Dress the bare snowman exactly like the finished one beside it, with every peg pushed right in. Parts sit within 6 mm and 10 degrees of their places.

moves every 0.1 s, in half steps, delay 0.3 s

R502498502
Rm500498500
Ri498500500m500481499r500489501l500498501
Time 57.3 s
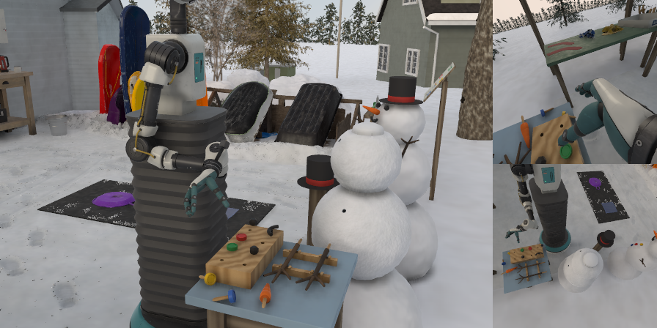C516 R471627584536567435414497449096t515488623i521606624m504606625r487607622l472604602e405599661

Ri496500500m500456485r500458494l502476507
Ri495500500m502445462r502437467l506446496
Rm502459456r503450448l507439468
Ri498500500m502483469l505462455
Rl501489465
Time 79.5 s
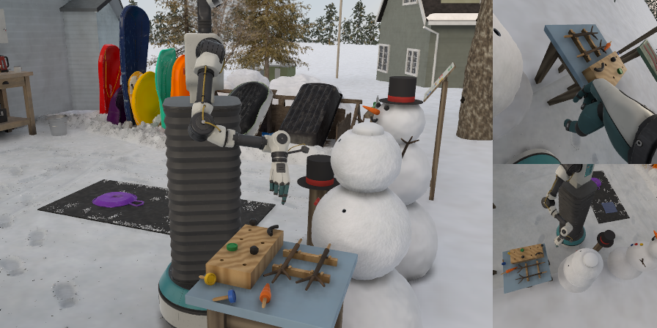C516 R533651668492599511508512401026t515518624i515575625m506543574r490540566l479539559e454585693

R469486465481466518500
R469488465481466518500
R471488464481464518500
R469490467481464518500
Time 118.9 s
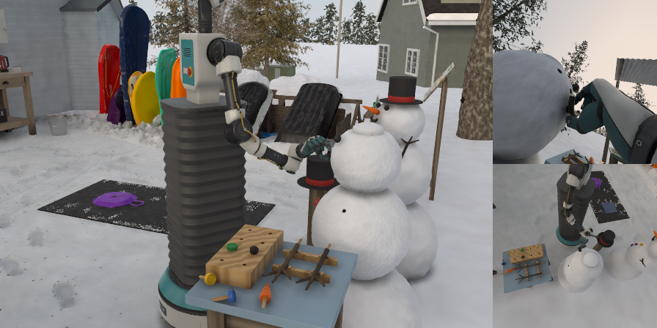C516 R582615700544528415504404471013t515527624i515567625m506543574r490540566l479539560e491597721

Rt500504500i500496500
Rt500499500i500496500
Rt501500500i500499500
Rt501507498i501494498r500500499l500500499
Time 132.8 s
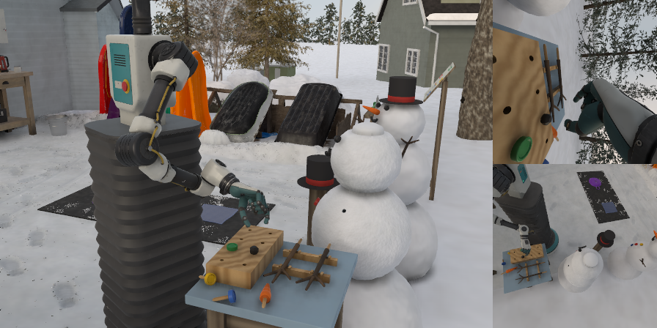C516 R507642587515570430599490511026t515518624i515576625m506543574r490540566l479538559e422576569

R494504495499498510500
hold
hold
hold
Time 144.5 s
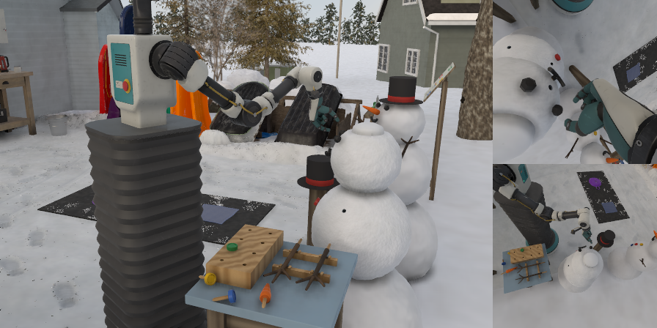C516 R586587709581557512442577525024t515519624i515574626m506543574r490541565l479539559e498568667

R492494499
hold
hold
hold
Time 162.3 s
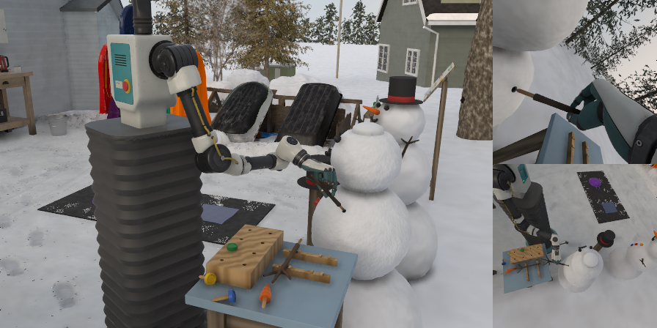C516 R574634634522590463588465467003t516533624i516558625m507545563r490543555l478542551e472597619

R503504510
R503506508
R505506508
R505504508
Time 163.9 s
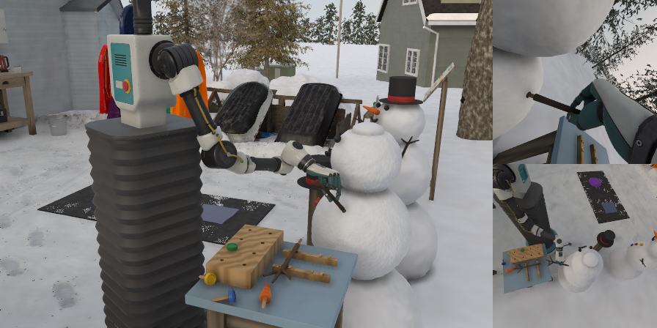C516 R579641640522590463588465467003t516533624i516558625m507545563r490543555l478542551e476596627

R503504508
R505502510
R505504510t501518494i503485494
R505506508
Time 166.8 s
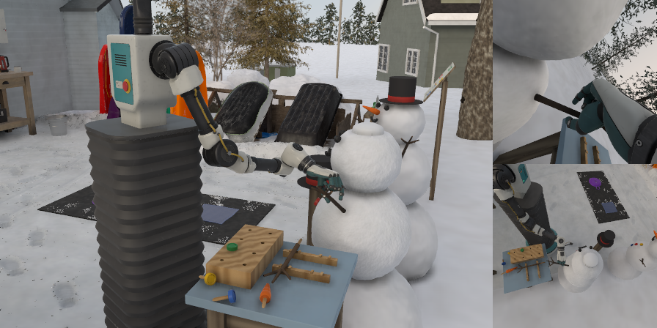C516 R579638647523590463588464468018t514524624i516570626m506545572r490540565l478540558e477596631

Rm500499501
Rl501499501
hold
hold
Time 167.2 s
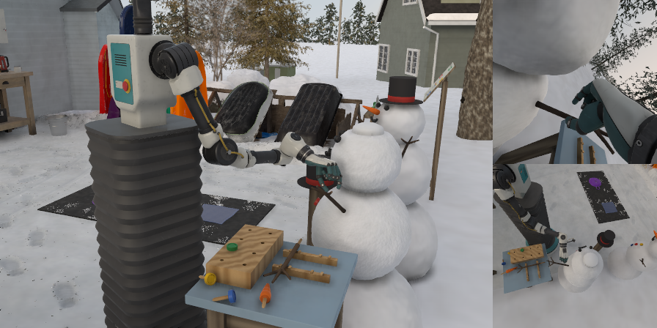C516 R578634650523590462588464468017t514524624i516570626m506544573r490540566l479540559e477595634

hold
R486474481500506502500t501490500i500510500
R474452460503512506500
R463430439503516508500
R456422428501520510500t500497500
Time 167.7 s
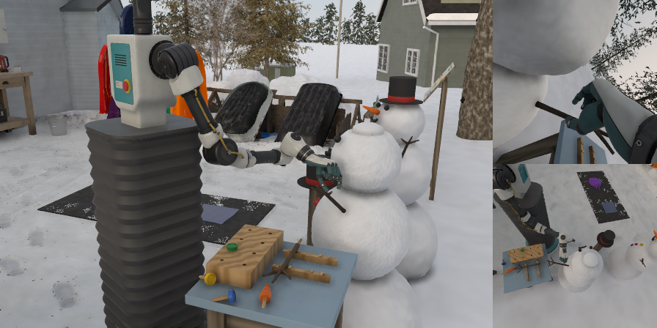C516 R578633649522590462588465467020t515522624i516571626m506543574r490540566l479539560e476595634

R449424420501522510500
R443430417501524512500
R436448409501524512500
R434466405501524514500
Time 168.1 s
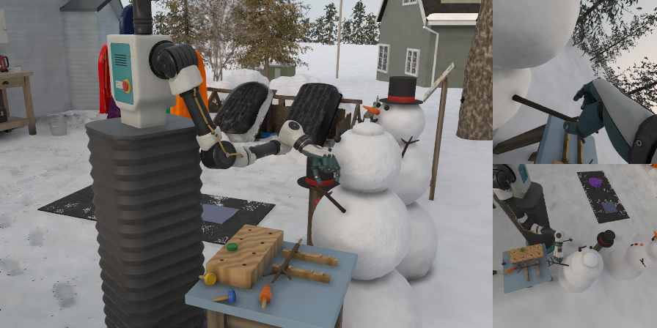C516 R570620636513592462585470456032t515514624i516579626m506543574r490540566l479539560e475596623

R435494401499524514500
R439514399499524514500
R443532399497526512500
R445542400497526512500
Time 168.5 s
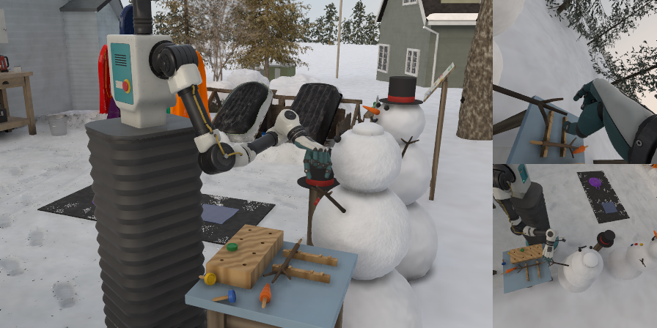C516 R556614616498593462578478442032t515514624i516579626m506543574r490540566l479539560e475594605

R447548402497526512500
R450550404497526512500
R450550406497526512500
R448550404497526512500
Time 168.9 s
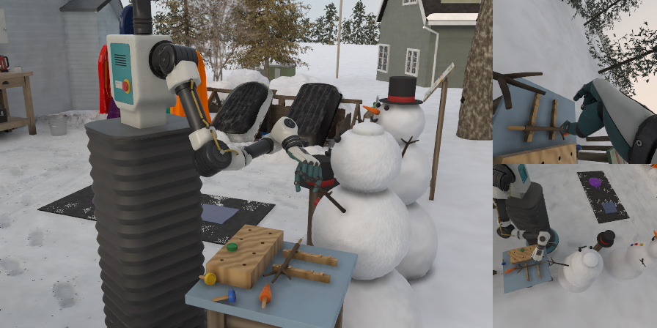C516 R545623596484591463569484429032t515514624i516579626m506543574r490540566l479539560e472586584

R446550406497528514500
R444548404497530514500
R442546407499532514500
R442544407499532514500
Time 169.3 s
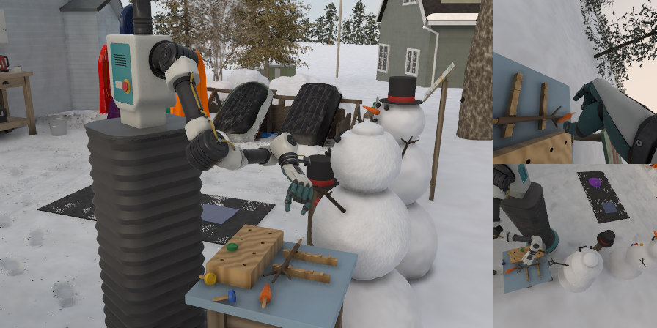C516 R535632580472589465558487420032t515514624i516579626m506543574r490540566l479539560e471574569

R440542407499532514500
R436540407499532512500
R434536407501532512500
R430534408501534512500
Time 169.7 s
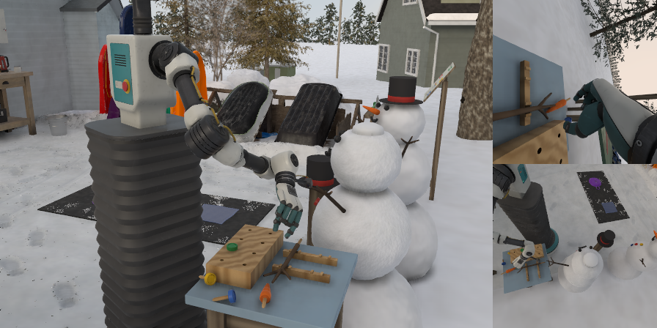C516 R523641561456586472541491409032t515514624i516579626m506543574r490540566l479539560e472563560

R428530408501538512500
R428528412503538512500
R437524423505538510500
R447518438505536508500
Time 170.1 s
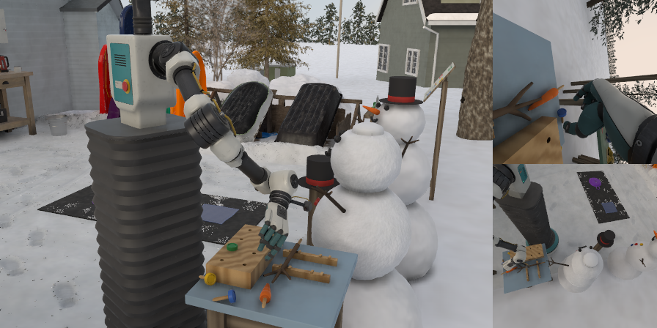C516 R509648543445582484519495402032t515514624i516579626m506543574r490540566l479539560e473555555

R458514457505530506500
R472510474504522504500
R485504491502514502500
hold
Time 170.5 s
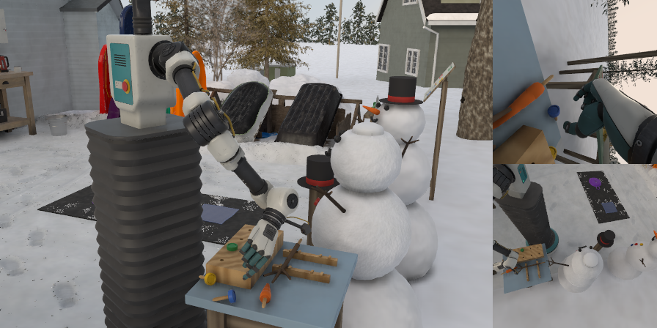C516 R498653531438579502496499400032t515514624i516579626m506543574r490540566l479539560e472554555

hold
hold
hold
R492520501
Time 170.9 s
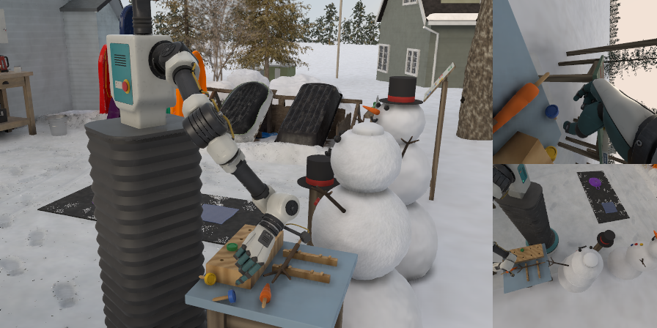C516 R496654530438578506489500401032t515514624i516579626m506543574r490540566l479539560e472556555

R484544501
R476562504
R476560506500500500500t500506500i500495500
R481552508
R487538507i500495500
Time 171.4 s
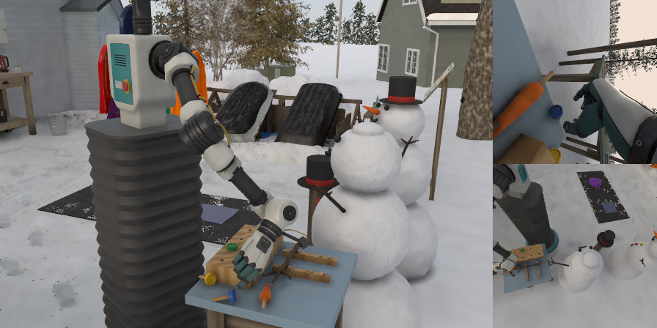C516 R494662529438578507489500401032t515514624i516579626m506543574r490540566l479539560e468565560

R492520505t500504500i500495500
R496506502t500503500i500495500
R498500500t500503500i500495500
Rt500504500i500494500
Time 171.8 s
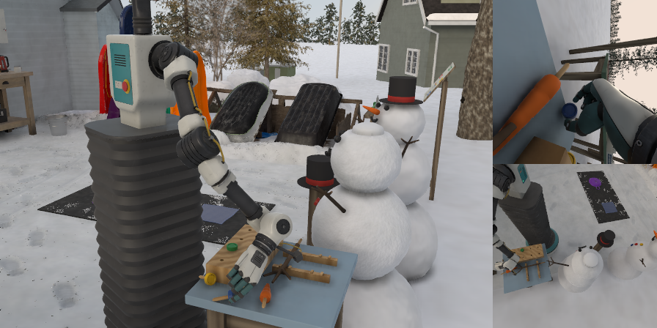C516 R491670530438578507489500401023t515520624i516573626m506543574r490540566l479539560e465575567

Ri500499500
Ri500495499
Rt501509498i501489497m500500498r500500498l500500498
Rt501516496i502482495m500500497r500500497
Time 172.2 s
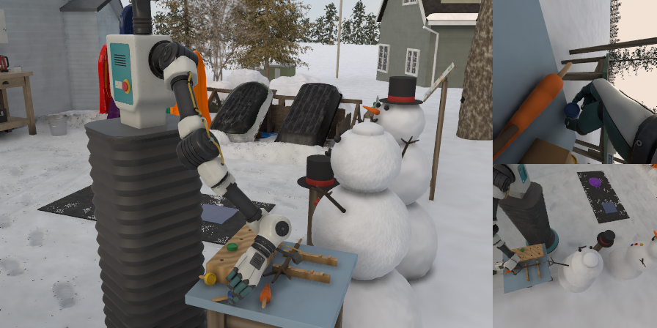C516 R491671530438578507489500401019t515523624i515570626m506543574r490540566l479539560e465575568

Rt501517496m500500497l501500497
R500480502t501518495i502482495m500500497r500500497
R500452502m500500497r500500497l501501497
R500434504500496502500t502517496m500500497
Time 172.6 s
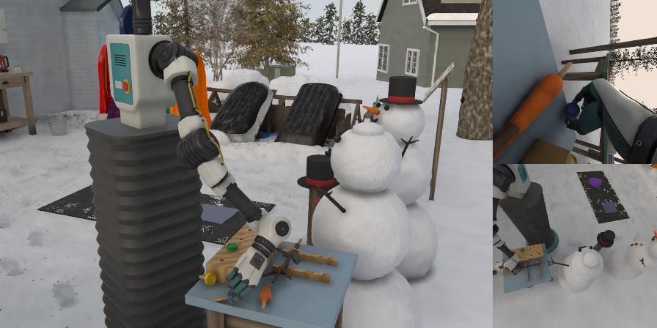C516 R491671530438578507489500401017t515524624i516568625m506543571r490540563l479539557e465575568

R499436508500490504500m500500497r500500497l500500498
R498448518499482506500m500500497l500500498
R496460526499472510500t501517496m500500497r500501497l500500498
R493468537499464512500
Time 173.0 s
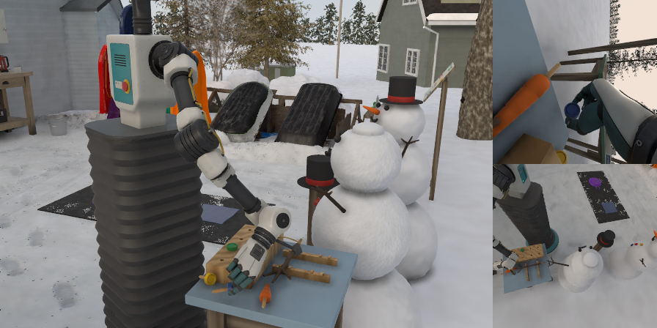C516 R490661530437577504494500400017t515524624i515568625m506544567r490540560l479540554e465564558

R490472545499460512500m500501498l500501499
R488474551501458512500
R490476551501460512500m500501498r499501499l500501499
R492476551503460512500
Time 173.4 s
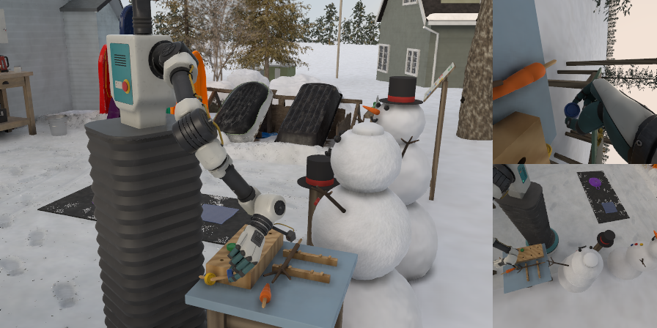C516 R489655536433573490514499401017t515524624i515568625m506544564r490541558l479540552e464559554

R496480547505464510500
R501484540505468508500r500501499l500501499
R503490532505474508500
R504494524503482506500
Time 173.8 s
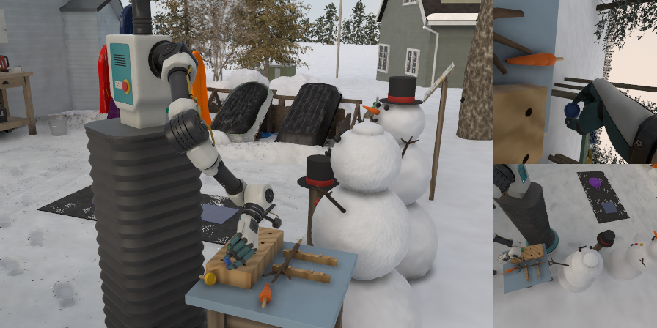C516 R488651545433569471542504409017t515524624i515568625m506545562r490542557l478541551e458559554

hold
hold
hold
hold
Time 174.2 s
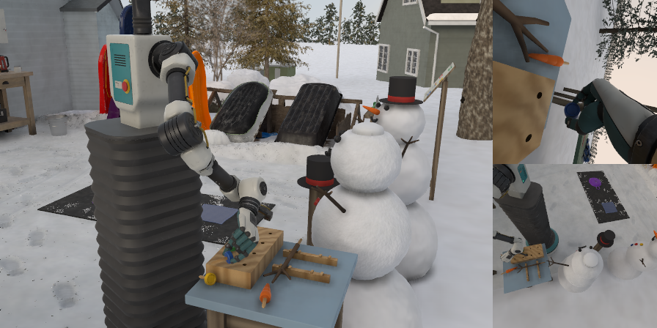C516 R489650548434567466551506414017t515524624i515568625m506545562r490542556l478542551e455562555

hold
R500496502500498500500
R502498504
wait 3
B501500502
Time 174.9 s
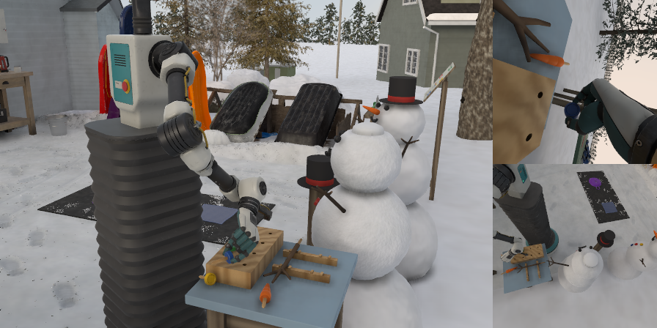C516 R489650548435567465552507415017t515524624i515568625m506545562r490542556l478542551e455562555

B502502510
R500496502 B504504521
B506505533
B508507543
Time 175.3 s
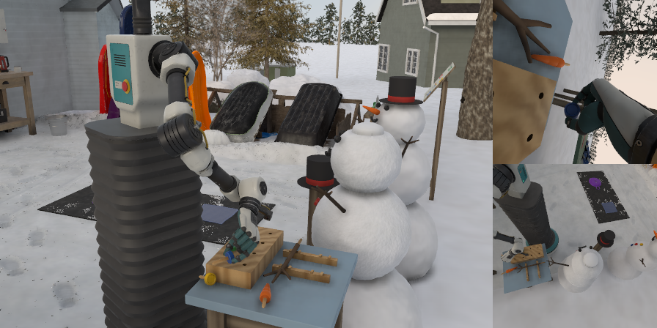C516 R491651550435567464554507416017t515524624i515568625m506545562r490542556l478542551e456562556

B510509552
B512510560
B513511568
Rt500517495r500501500 B514513573
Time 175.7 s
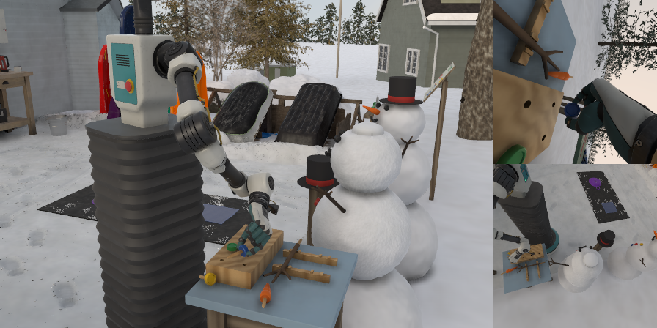C516 R505650567441567455565507424017t515524624i515568625m506545562r490542556l478542551e468562566

B515514577
B515514580
B515514580
B515514580
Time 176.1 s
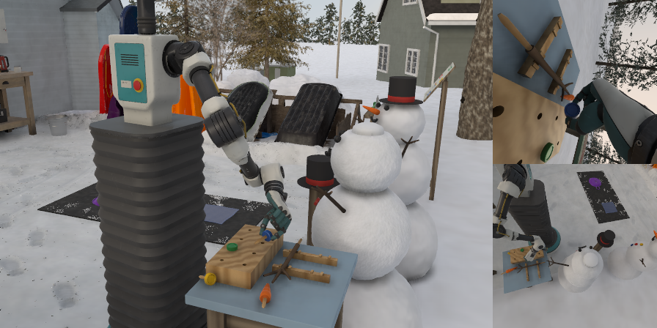C516 R524650597452567444580507440017t514524624i515568625m506545562r490543556l478542551e487562587

B514513578
B513512573
B513512568
B512510560
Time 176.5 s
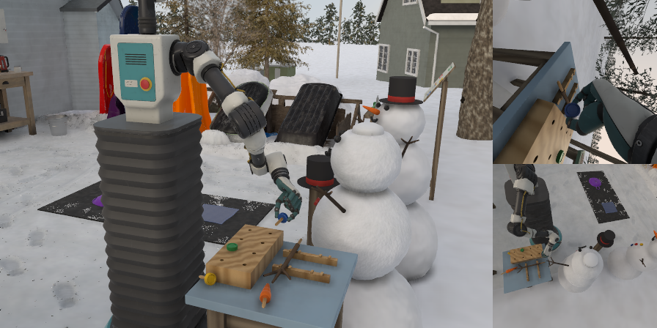C516 R535650633466567434591507460017t514524624i515568625m506545562r490543556l478542551e502562615

B510509553
B508507543
B506506533
B504503522
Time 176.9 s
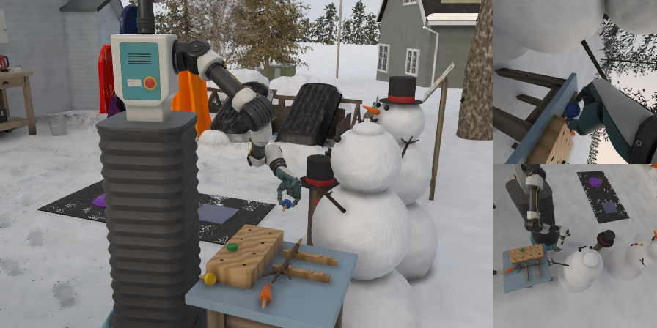C516 R538650658477567429597507475017t514524624i515568625m506545562r490543556l478542551e509562639

B502502510
hold
hold
hold
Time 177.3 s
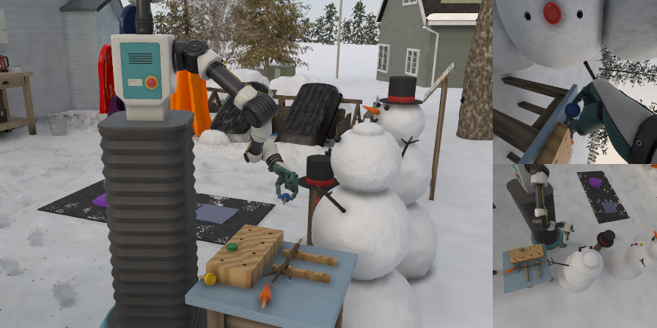C516 R538650670482567428598507482017t514524624i515568625m506545562r490543556l478542551e511562648

hold
hold
R493496513498490502500
R490496521499480506500t503517496i503483495
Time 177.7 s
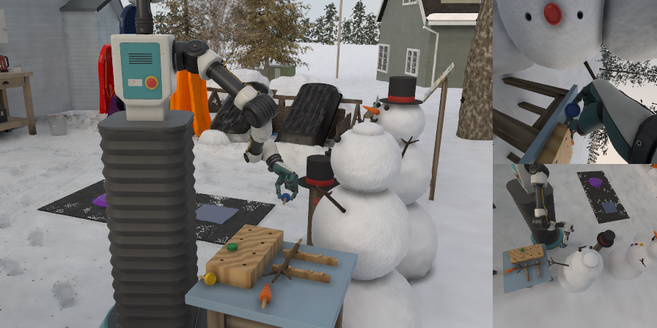C516 R538650669482567428598507482017t514524624i515568625m506545562r490543556l478542551e510562648

R489500531497470510500
R493504537497466510500
R500512542497464512500
R506518546497462512500
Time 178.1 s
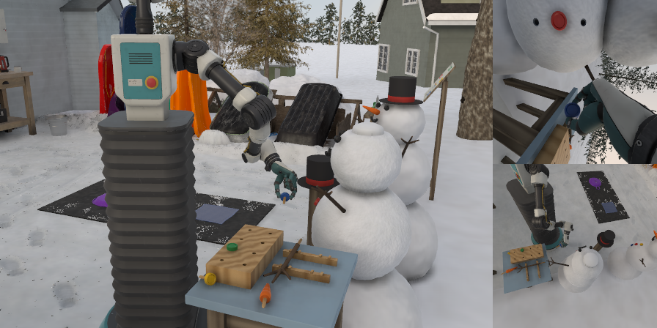C516 R537650672488566426599510493017t515524624i516568625m506545562r490543556l478542551e508564647

R510524547497460512500
R512528547497462512500
R514532549497462512500
R516534549495462512500
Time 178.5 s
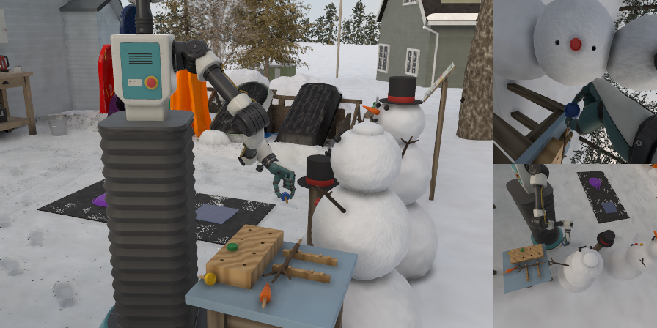C516 R539654681502564423597519517017t515524624i516568625m506545562r490543556l478542551e502572648

R516536549495460512500
R516534549495460512500
R514534549495462512500
R514532549495462510500
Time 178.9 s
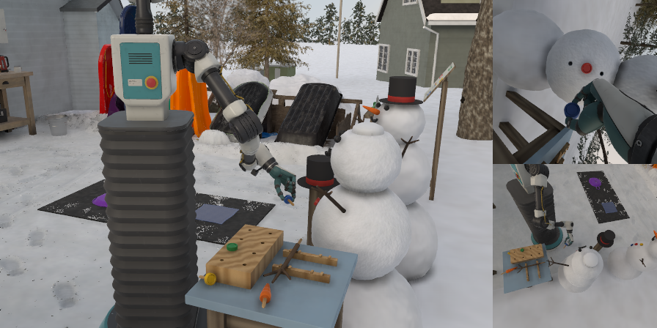C516 R543662691518562423585529543017t515524624i516568625m506545562r490543556l478542551e497578652

R514534547497462510500
R514532545497460512500
R514530541495460512500
R513528539495460510500
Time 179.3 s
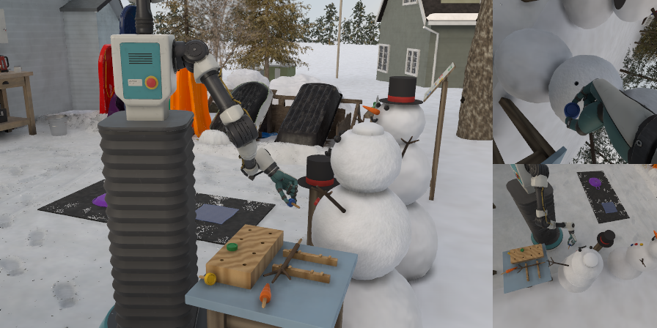C516 R547669700532561428569537562017t515524624i516568625m506545562r490543556l478542551e494583657

R513528535495462510500
R513524531495462510500
R512520525495464510500
R514516519497466508500
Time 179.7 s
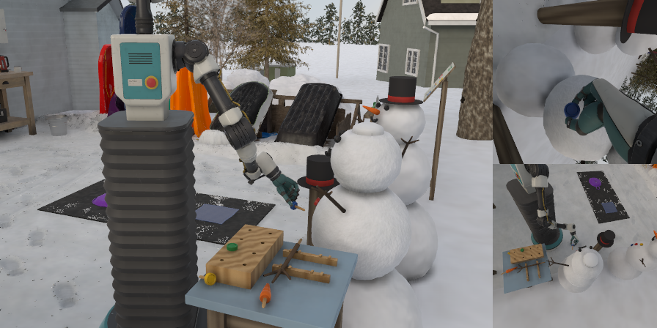C516 R550675707544561435550543575017t515524624i516568625m506545562r490543556l478542551e493586661

R511510511497472506500
R508506505497478506500
R502502502498488504500
hold
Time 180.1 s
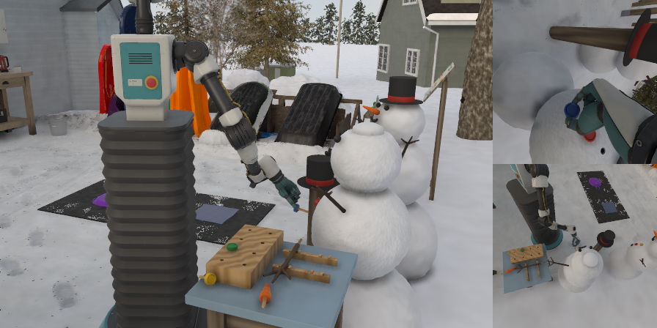C516 R553679711555562445528549583017t515524624i516568625m506545562r490543556l478542551e493586662

hold
R498496502
hold
R502498500
R506498497
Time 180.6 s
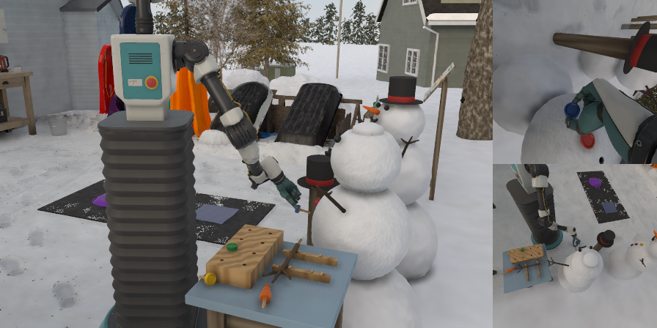C516 R554679711556563446524549584017t515524624i516568625m506545562r490543556l478542551e494585662

R508498497500498500500
R510498495
R510500495500500502500
R512500497
R510498499500500500500
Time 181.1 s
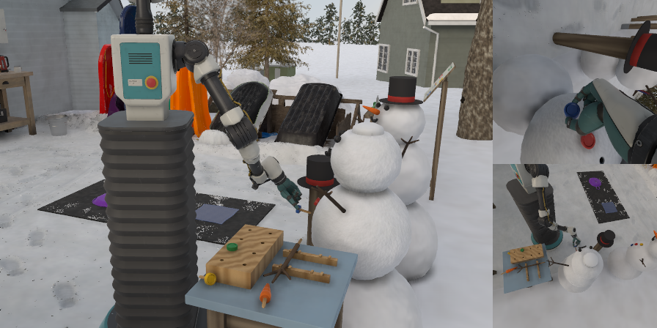C516 R555679711556563447524549584017t515524624i516568625m506545562r490543556l478542551e495585662

R510498497
R510498495
R510498495
R510498497
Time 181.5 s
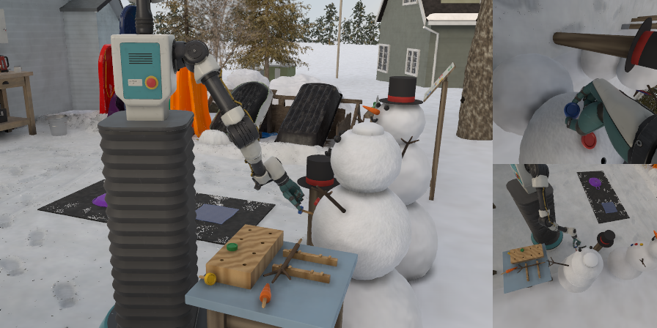C516 R558680710556564447524549584017t515524624i516568625m506545562r490543556l478542551e496585663

R510500497
R510500497
R510498497
R510498497
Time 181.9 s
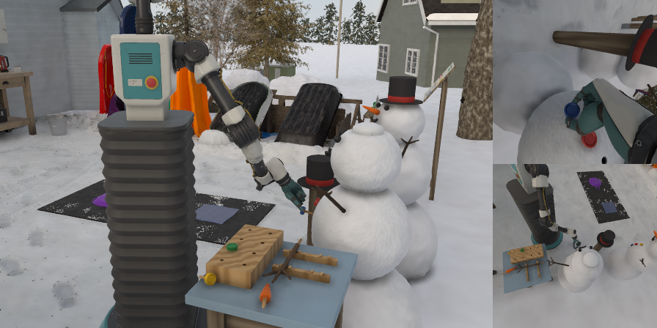C516 R560680709556564447524549584017t515524624i516568625m506545562r490543556l478542551e496584663

R510498497
R510498497
R510498497
R510498497
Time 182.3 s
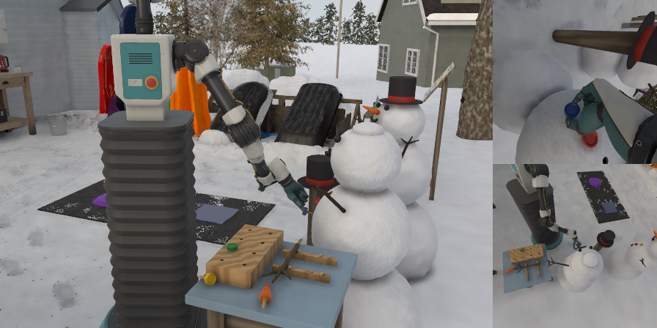C516 R562681708556564447524549584017t515524624i516568625m506545562r490543556l478542551e497584664

R510500495
R510498497
R510498497
R510498497t503518496
